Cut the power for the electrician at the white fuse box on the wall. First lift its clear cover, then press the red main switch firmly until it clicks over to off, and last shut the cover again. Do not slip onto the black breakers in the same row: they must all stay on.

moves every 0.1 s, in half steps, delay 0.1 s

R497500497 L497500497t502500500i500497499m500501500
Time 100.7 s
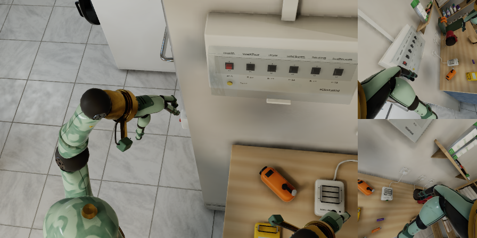C561 R551758319500600500581500559081t513490603i518589604m503590605e490719270 L463714369500600500419500441081t513510603i518411604m503411605e415716353

Lt499491501i501492496m500513500
L499502497t498483502i502494497m500516501
Lt497471503i502494497m499512502
Lt499471500i502494497m499515499
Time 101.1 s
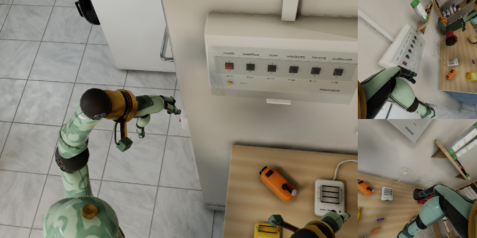C561 R551758319500600500581500559081t513490603i518589604m503590605e490719270 L463714369500600500419500441071t512499605i519407603m503423606e415716353

Lt502469495m500515498
Lt504470492i501494497m501515497
Lt505472489i501494497m501514496
Lt506475485i500494497m501514495
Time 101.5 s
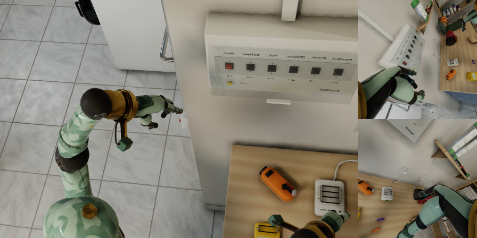C561 R551758319500600500581500559081t513490603i518589604m503590605e490719270 L463714369500600500419500441028t513462601i520403601m503440604e415716353

Lt506477482i500494496m500513494
Lt506480480i500494496m500512493
Lt504486483i501494496m500512492
Lm501511491
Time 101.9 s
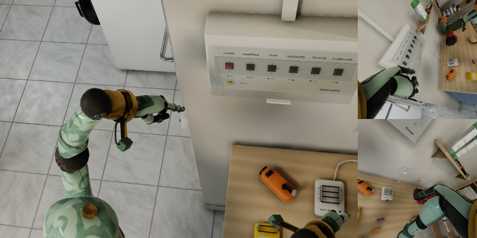C561 R551758319500600500581500559081t513490603i518589604m503590605e490719270 L463714369500600500419500441000t521435581i520397598m504456596e415716353

Lt501497495i501494496m501510491
Li500495496m501509491
Li500495496m500508490
L495502494i500495495m500507489
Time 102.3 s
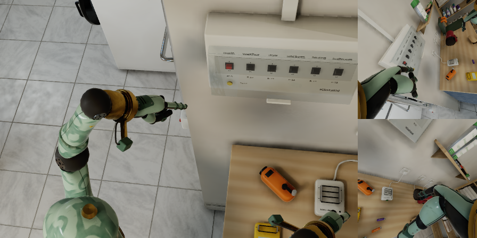C561 R551758319500600500581500559081t513490603i518589604m503590605e490719270 L463714369500600500419500441000t522430573i521391593m505469585e415716353

Li501495495m500506489
Li501494494m500505490
Li501492492m500502492
Lm500500494
